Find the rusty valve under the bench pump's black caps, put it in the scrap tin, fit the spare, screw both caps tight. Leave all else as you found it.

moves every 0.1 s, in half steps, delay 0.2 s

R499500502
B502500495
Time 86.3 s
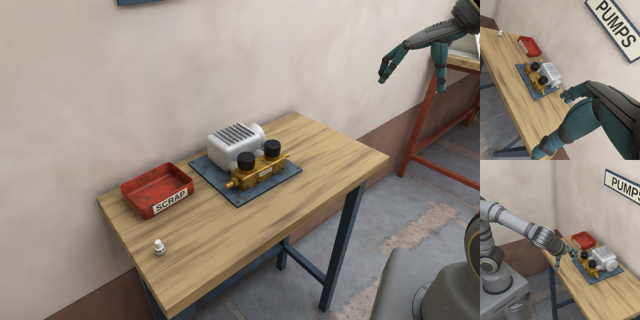C536 R578556387500600500415500553081t513490603i518589604m503590605e579502301

B507498482
B513497464
B520495448
B524494437
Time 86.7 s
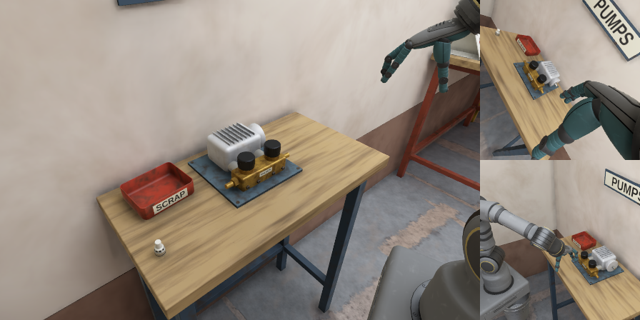C536 R580556388500600500417500556081t513490603i518589604m503590605e578502302

B526492431
R499500502 B526492430
B524493436
B520495447
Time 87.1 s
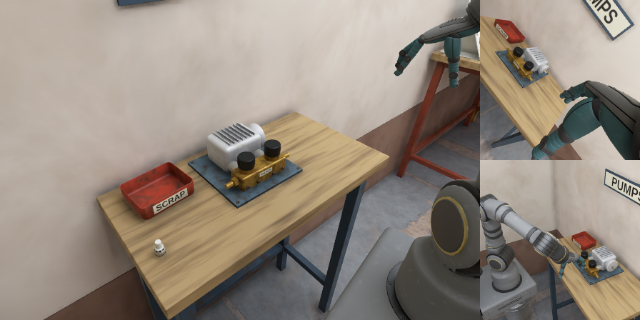C536 R591557396500600500428500569081t513490603i518589604m503590605e574502311

B513497463
B506498481
hold
hold
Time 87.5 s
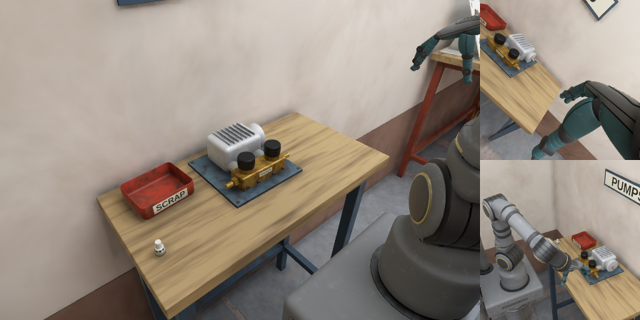C536 R600557400500600500438500578081t513490603i518589604m503590605e571502319

hold
hold
hold
hold
hold
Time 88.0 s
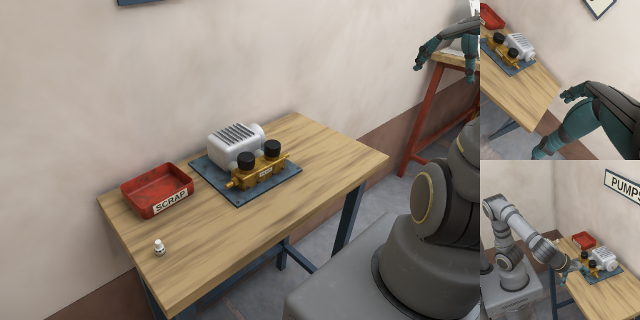C536 R600557400500600500438500579081t513490603i518589604m503590605e572502319

R496500502497502501500
R491502504494504503500
R484506507489508507500
R476510509482514511500
R469512514476518514500
R461516517469524514500
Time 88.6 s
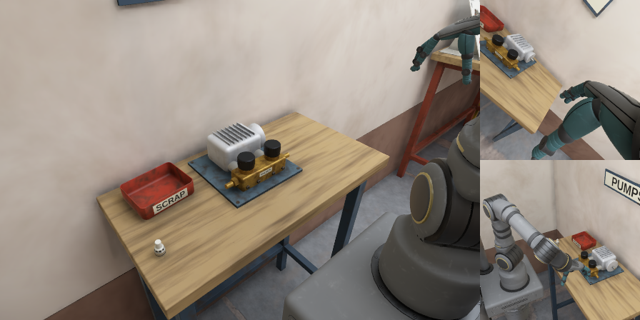C536 R599557400497600496441502580081t513490603i518589604m503590605e572502320

R454518520463528516500
R445520519459534516500
R438522520453540514500
R432524523449546512500
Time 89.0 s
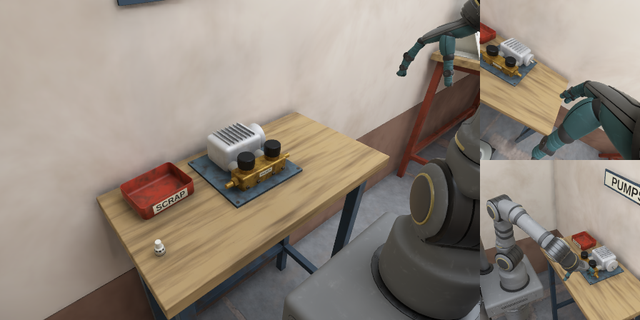C536 R591560402487597478452513587081t513490603i518589604m503590605e572502324

R426526525445550508500
R421528526442554504500e482508547
R416530526442560497500e474510550
R412532526441564490500e467512550
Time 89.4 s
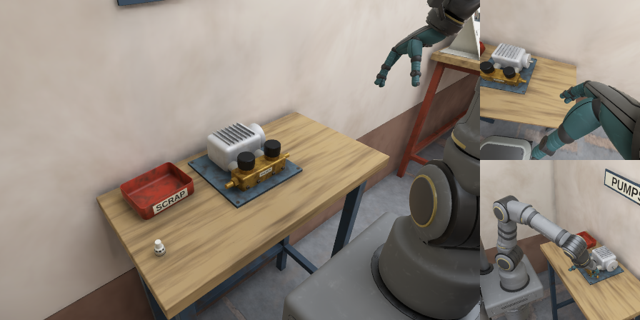C536 R579564405472585456475538589081t513490603i518589604m503590605e572503331

R408536524444568482500e464514546
R407538521447572476500e459516543
R406540520452574470500
R408542516459574463500
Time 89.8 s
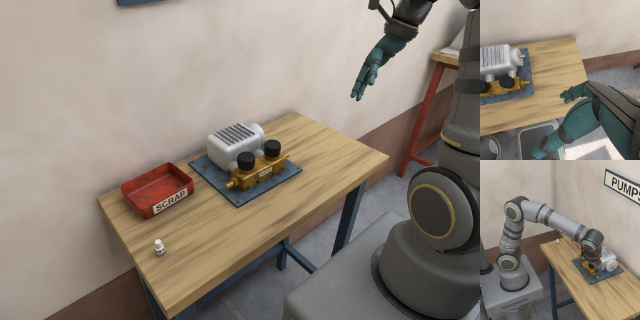C536 R564569409457570442510567574081t513490603i518589604m503590605e567505339

R409544515465574457500
R413546510472574452500
R417544508479574449500
R422542504487572446500
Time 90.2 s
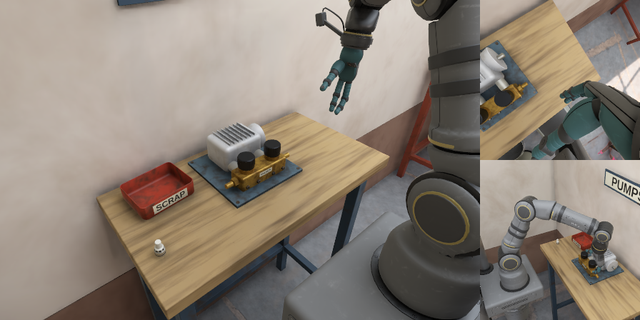C536 R547576411448567447552574542081t513490603i518589604m503590605e559508346

R426538501496568447500
R430536497505564447500
R437532494510560450500
R444528493513554452500
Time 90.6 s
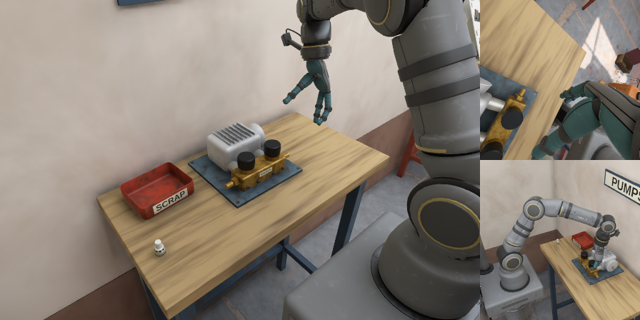C536 R534584412452579463584554508081t513490603i518589604m503590605e548513349

R449524492518550457500
R456518493520544461500
R461514492522538466500
R467510493519530471500
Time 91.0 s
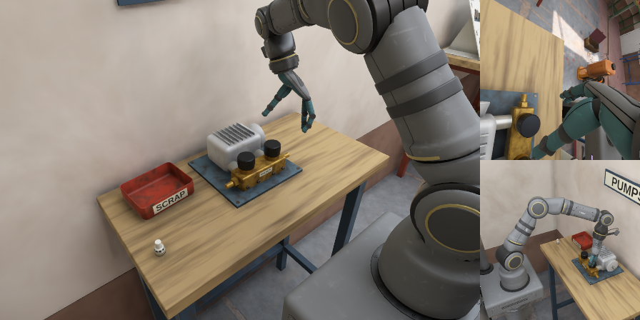C536 R525589412467593484594530482081t513490603i518589604m503590605e538517349

R473510491518526476500
R479506493514520483500e482510495
R484504496511514488500
R492502498507508492500
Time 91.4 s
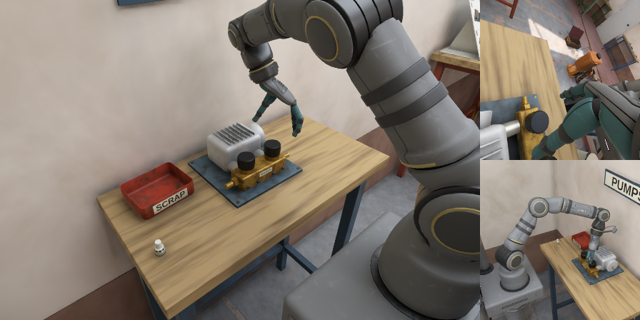C536 R519591411483598500593517468081t513490603i518589604m503590605e531520347

hold
hold
hold
hold
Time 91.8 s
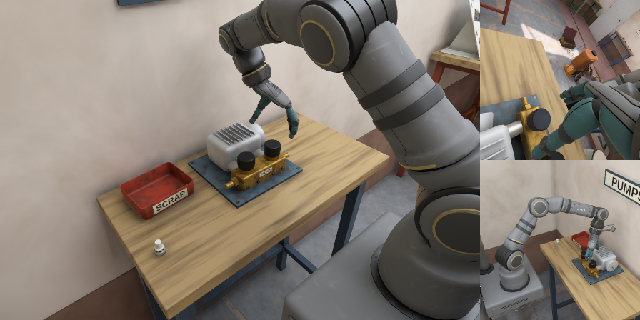C536 R518592410487599505592514464081t513490603i518589604m503590605e530521346

hold
R502498501
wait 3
R502512501500516500500t500503501i500497501m500497500
R503522502500534500500t500509501i500491501m500491500
R504534500500550500500t500512501i500489501m500488500
R503536499500558500500t500512500i500488500m500488500
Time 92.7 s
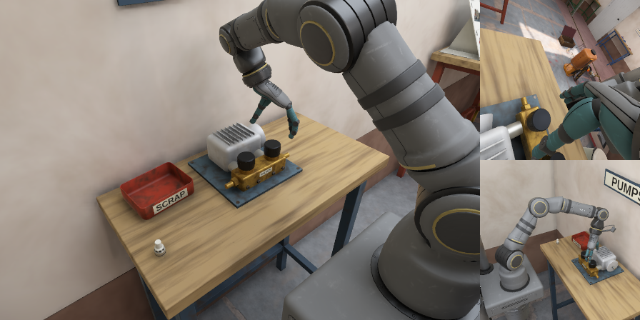C536 R518592410488599506591514460081t513491604i518588605m503588605e530522346

R504538498500562500500t500511500i500490500m500489500
R503538499500566500500t500509500i500495500m500496500
R503536499499566502500t500502500i500499500
R500534500499564502500t500505500i500498500m500498500
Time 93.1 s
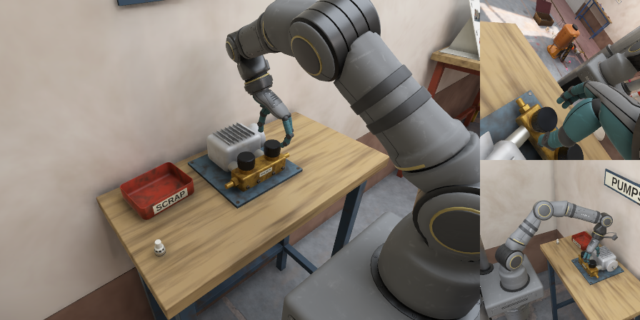C536 R519599410490599510572514432056t513505605i518573606m503574605e528526351

R500528500499558502500t501518498i500489499m500493499
R500522500500550500500t499500500i500499500m500498500
R500512500500534500500t500496500i500501500m500499500e495510504
Rt500491500i500505500
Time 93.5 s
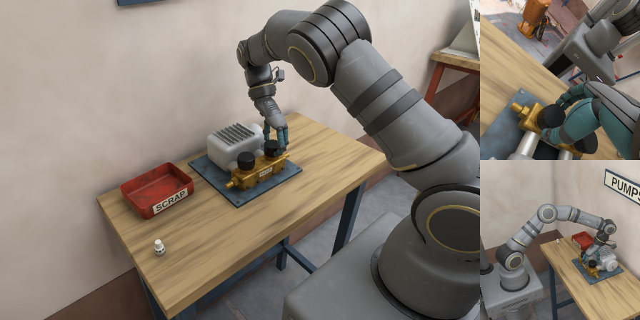C536 R519605410494599512541514410041t513515604i518567605m503570605e528530355

Rt500495500i500502500
Rt500498500
hold
Rt500503500i500497500m500497500
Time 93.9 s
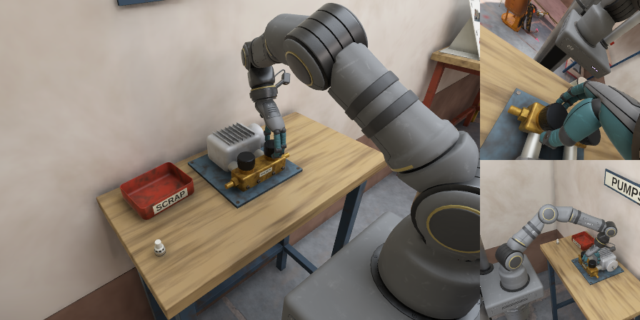C536 R519606410496599513531514406051t512507605i518571605m503570605e527531356

R502500501500498500500t500505500i500495500m500495500
R502500501502496501500t500505500m500495500
R502500501502492501500t500505500i500495500m500495500
R500498500500490500500t500504500i500495500m500495500
R500498500500482500500t500504500i500495500m500495500
R502498501500474500500t500504500i500499500m500501500
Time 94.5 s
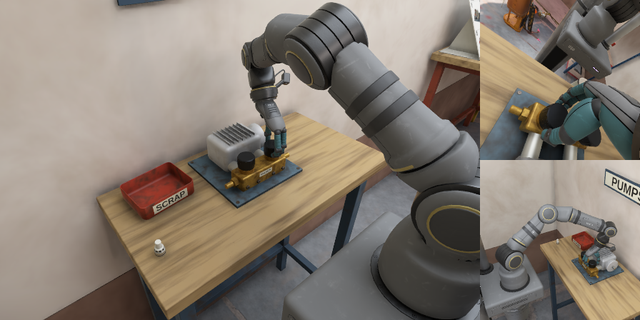C536 R519606410495599514533514407041t513512605i518566605m504565605e527531356

R501498503500456500500t500505499i500496499m500498499
R501500503500434500500t501515497i500490498m500495498
R502500501500402500500t501523494i499483496m500491497
R503500502501374498500t500524494i499482496m501490498
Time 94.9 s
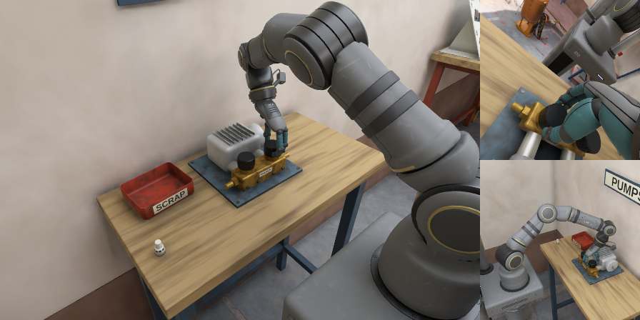C536 R519606410493599513546514413038t513514605i518565606m503564605e527531355

R502498504501356498500t497524493i500482496m501490498
R501498503501356498500t493524493
R499498502500382500500t490524493
R500498500500414500500
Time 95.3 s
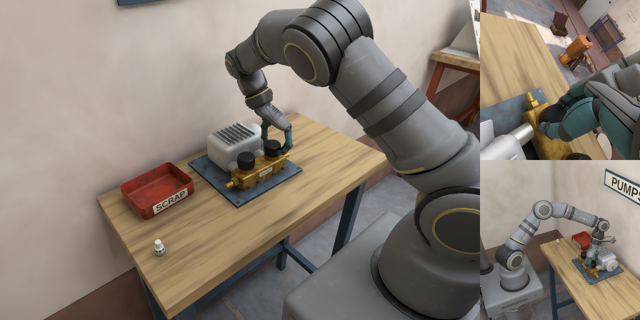C536 R519606410487599506590514459032t521517604i517562605m503561605e526526348

R499500497500438500500
R500500496500448500500
R502500497500450500500
R502500497500446500500
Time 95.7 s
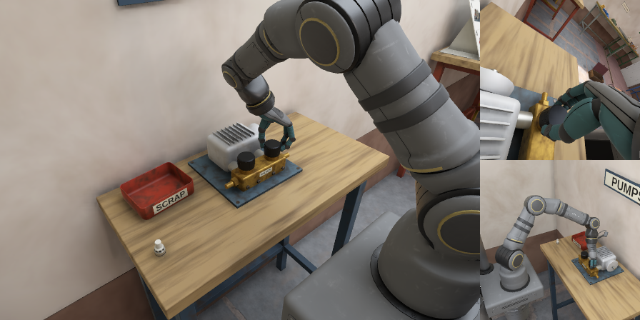C536 R519606411486599498597514518033t515516605i519561605m503562605e529519341

R502500497500420500500
R504500498500388500500t494525492i499485496
R504500498499362502500
R504500498499354502500
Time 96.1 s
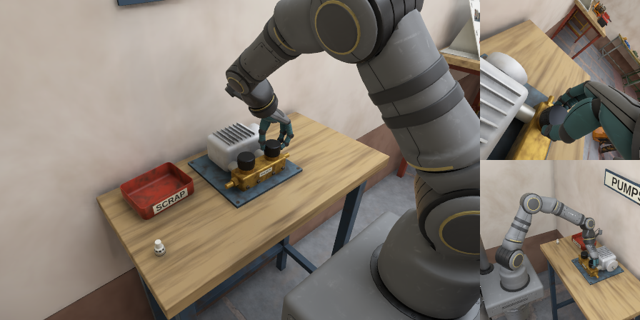C536 R518606411488599493586513550033t515516605i519561605m503562605e533515338

R505498496500364500500
R506500497500376500500
R506500497500388500500
R507500500500396500500
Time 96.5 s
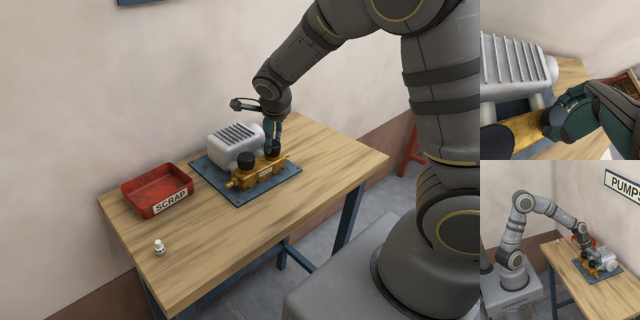C536 R518605410497599486521514597033t513516605i519561605m503563605e545508335

R509500500500402500500
R510500503500402500500
R510500503497396501500
R507498504497388501500t498524493m501489497
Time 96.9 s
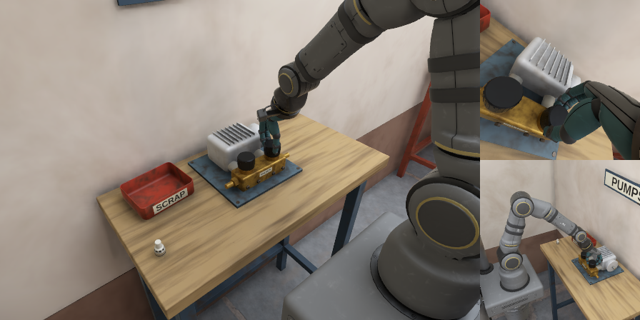C536 R518605410507599488458514590033t512517604i519561605m503563605e556506339

R507498504498376503500
R506498506498364503500
R506498506498356503500
R504498505499352502500
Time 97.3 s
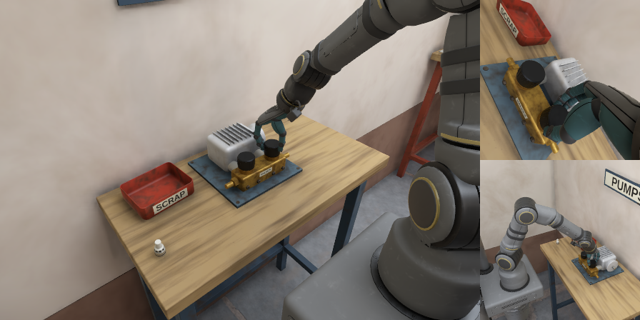C536 R518605409514599494412515546033t512517604i519561605m504564605e566509348

R503498506500352500500
R503498506500352500500
R501498505498352499500
R501498505498350499500
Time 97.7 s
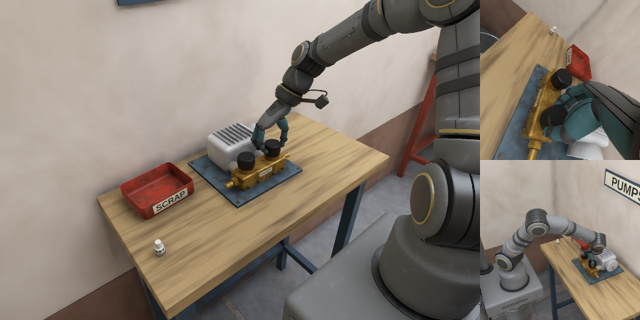C536 R519605409513599506408514462034t512516604i519561605m504563605e571517361

R500500504501350498500t499524493
R500500504501350498500
R498498503501352498500
R496498502499352497500
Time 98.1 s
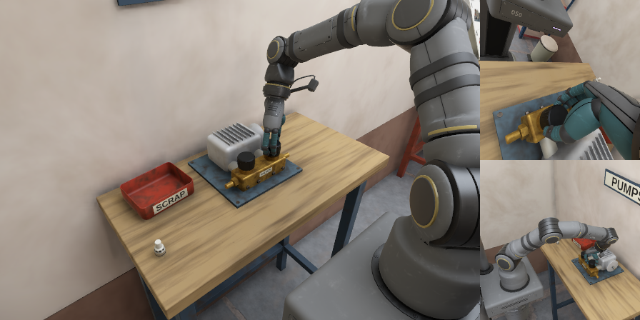C536 R519605410503599514472514405034t512516604i519561605m504563605e566527371

R497498501498386499500
R496498500498434499500
R497500498500476500500
hold
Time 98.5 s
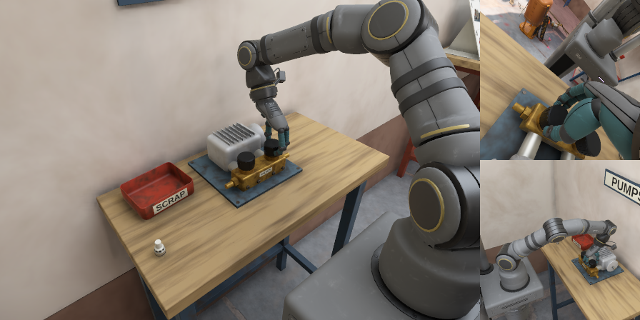C536 R519605411492599512553514416034t513516604i519561605m504563605e559531372

hold
R500500500500500500500t500524493i498485496
hold
hold
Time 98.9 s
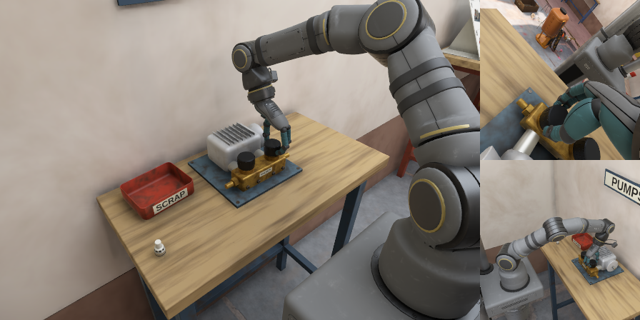C536 R519605411491599511562514423034t513516604i519561605m504563605e558531372

hold
hold
R500500500500500500500
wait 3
R497500498500504500500t500515496i499491498m500493498
R496498495500506500500t500503500i500498500m500499500
R496498495500508500500t500499500i500501500m500501500
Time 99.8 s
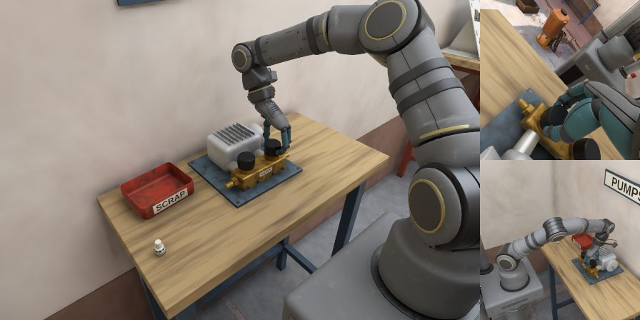C536 R520605411491599511563514423033t513516604i519561605m504563605e558531372

R496498495501510503500t500499500i500502500m500502500
R497500498501520503500t500499500i500502500m500502500
R498500499500536500500t499498500i500502500m500503500
R498500499500572500500t499495500i499504500m500504500
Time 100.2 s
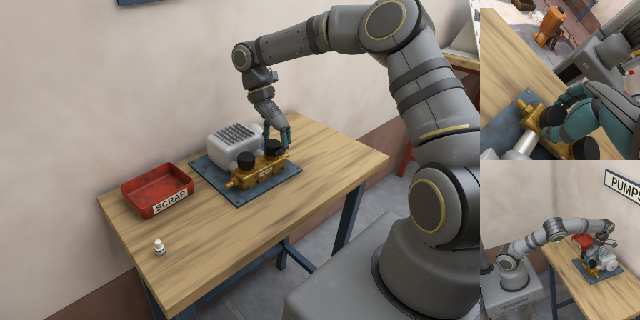C536 R519605410492599511560514421038t513514605i519563605m504565605e558531372

R498500499500608500500t499496500i499504500m500502500
R500498500499634502500t500498500i499502500
R499498502499642502500t500501500m499499500
R499498502499644502500
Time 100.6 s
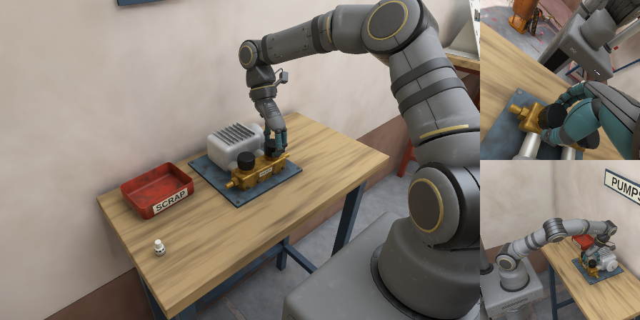C536 R519605410496599514528515405045t513510605i519567605m504568605e560530372

R499500502499644502500
R499498502499646502500
R499500502497646501500
R498498503497644501500
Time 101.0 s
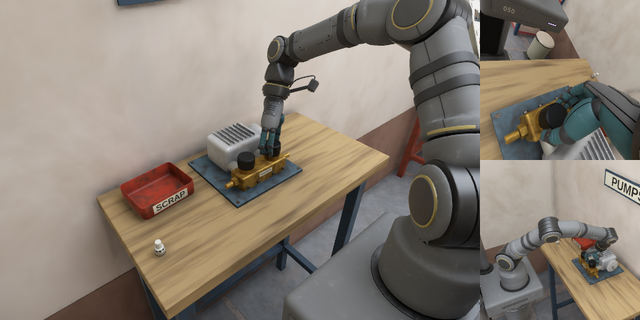C536 R519605410507599513447515417044t513511605i518567605m503567605e568525368

R500500504499644502500
R501500503500644500500
R502500504500642500500
R501498503500634500500
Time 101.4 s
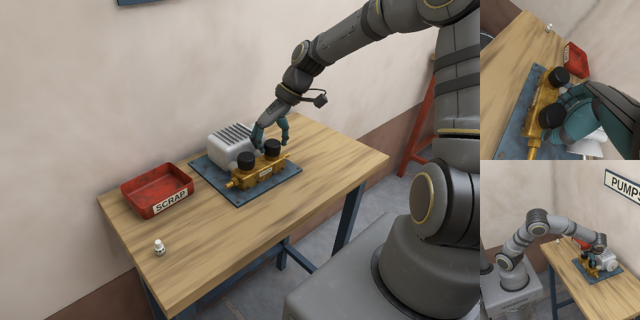C536 R519605410514599502402514487044t513511605i518567605m503567605e570515358

R501498503502622501500
R501500503502612501500
R501500503500604500500i499500500
R499498502500600500500
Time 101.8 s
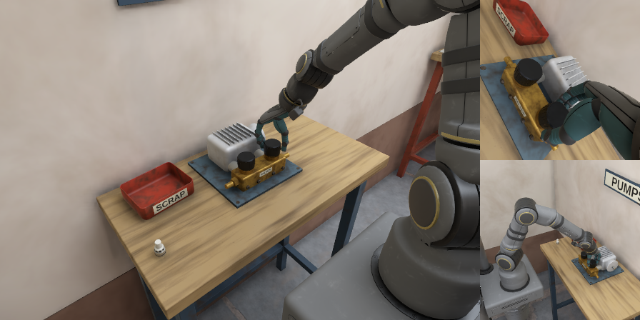C536 R519605410511599491423514562044t513511605i518568605m503567605e564507345

R499498502500602500500
R501498503502608501500
R502498504503614499500
R504498505501624498500
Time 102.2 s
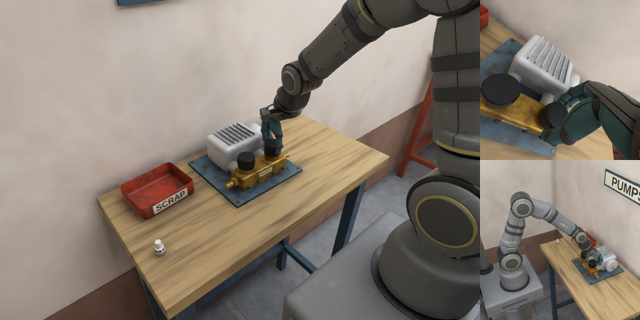C536 R519605410504599486472515595044t513511605i517568605m503567605e554506338

R503498502501634498500
R503500502501642498500
R501500498501646498500
R501500498500646500500
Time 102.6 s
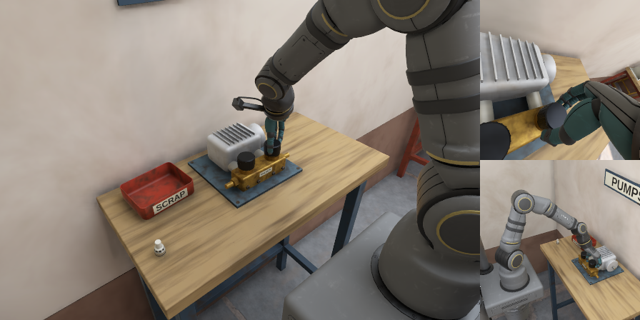C536 R519605410493599487541514590044t513511605i517568605m503567605e543509335

R499500497500646500500
R499502497499644502500
R499502497497644501500
R499500497497644501500
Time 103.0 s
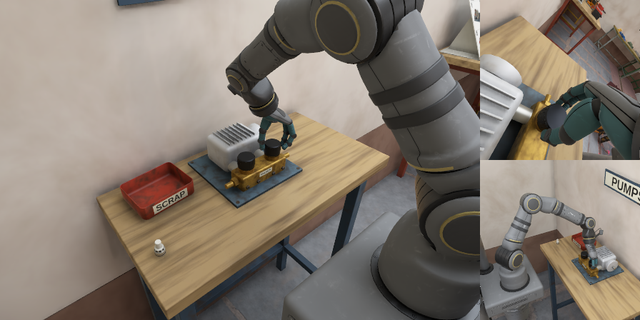C536 R519605410486599497595514526044t513511605i517568605m503567605e531518339

R501500498497644501500
R501500498499644502500
R501500498499638502500
R500498500498600499500
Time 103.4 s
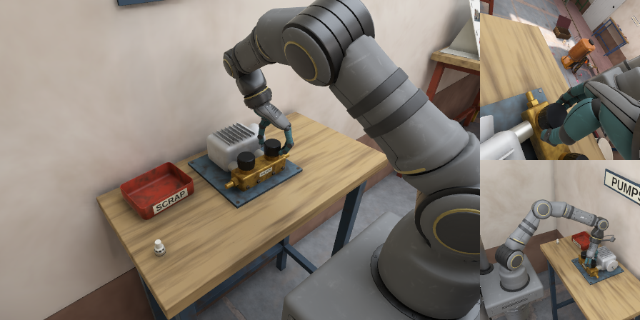C536 R519605410488599509582515444044t513511605i517568605m503567605e526527349

R502498501498554499500
hold
hold
hold
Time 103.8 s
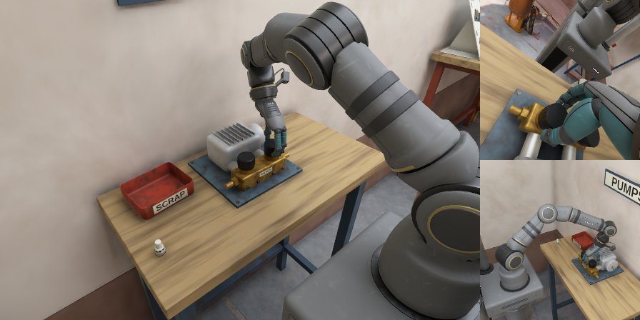C536 R519605410496599513532514406044t513511605i517568605m503567605e527531355

R500500500500494500500t500505500i500495500m500495500
R500500500500486500500
R500500500500472500500t500505500i500495500m500495500
R502498501500454500500t500499500i501500500
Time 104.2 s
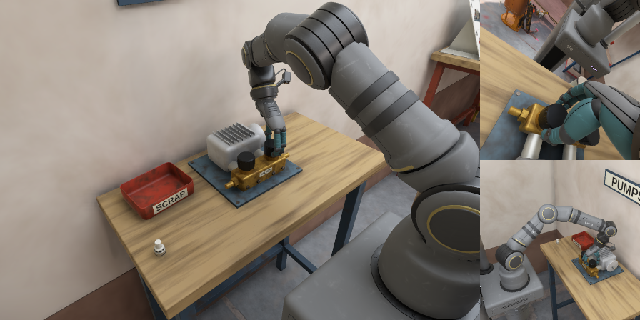C536 R519605410496599513532514406040t513513605i517566605m503565605e527531355

R502498501500422500500t500505499i500496499m500499499
R503498502500390500500t500511498i500493499m500498499
R502500504500366500500t500515497i500490498m501496499
R502498504500358500500
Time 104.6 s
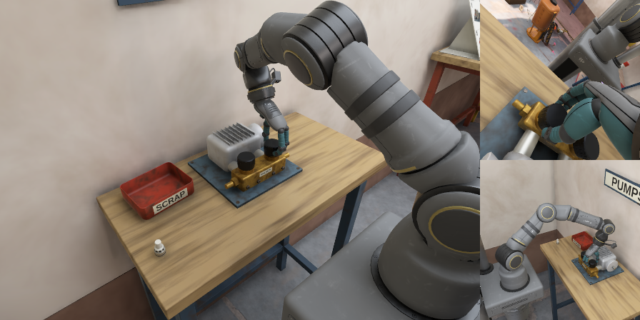C536 R519605410491599511560514421037t513514605i518564605m503563605e526530354

R502498504500356500500t500512498
R502498504500356500500t500509498i499494499
R501498503503356499500t500510498
R501498503503356499500t500511498
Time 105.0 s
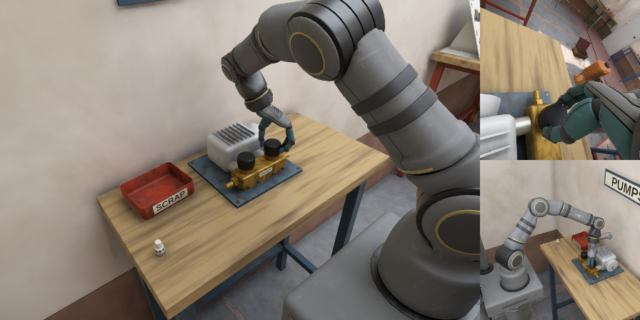C536 R519605410486599501599514492035t513515604i518563605m504563605e527523345

R499498502500356500500t500513498i500493499
R499498502500358500500t500514498i500492499
R499498502500358500500t500515497m500496499
R500498500500360500500i500491499
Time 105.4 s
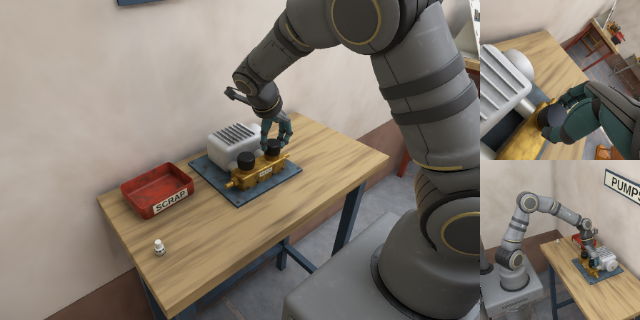C536 R519605410490599490571514569036t514515604i518563605m504562605e535513336

R500498500500372500500
R500500500500388500500t499513498i499490498
R502500501500400500500
R502500501499404502500
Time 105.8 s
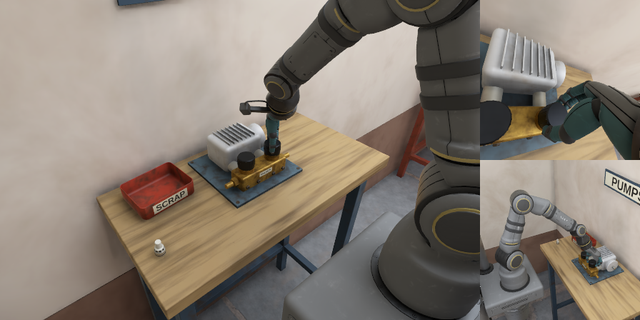C536 R519605410501599486498514599035t514516604i518564606m503563605e548507335

R502500501499406502500
R502498501499404502500
R500498500499390502500
R500498500497374501500
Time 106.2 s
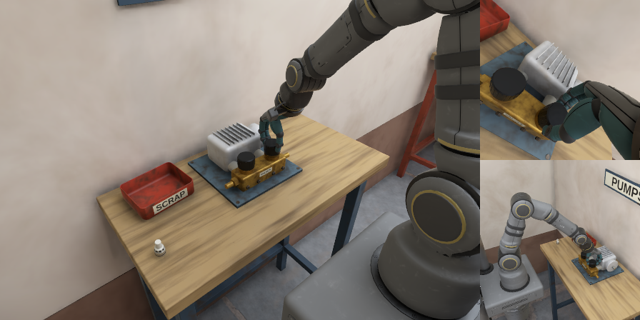C536 R519605410509599489444514582035t514517604i518564605m503563605e558506340

R500498500496362502500t498511497m501494498
R500498500496358502500
R500498500496356502500
R503498499496356502500
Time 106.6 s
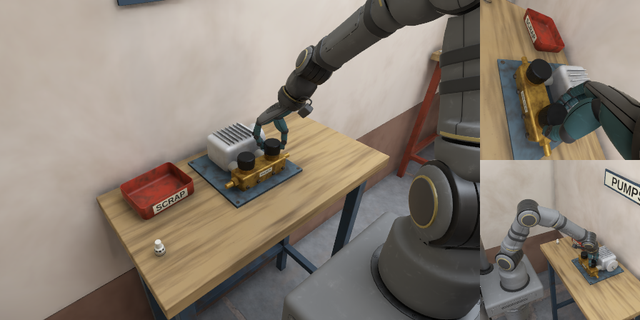C536 R519605410515599498404515523035t513516604i518564605m503563605e566509349

R503498499499356502500
R504498500500356500500
R504498500500358500500
R504498500500358500500
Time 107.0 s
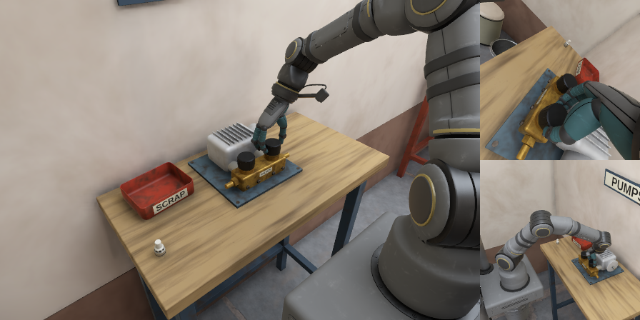C536 R519605410511599509420514441035t513516604i518563605m504563605e569518362

R504498500501358498500
R503498502501356498500t500511499i500492499m500495500
R503498502501356498500t500509499i500493499m500496500
R503498502501366498500
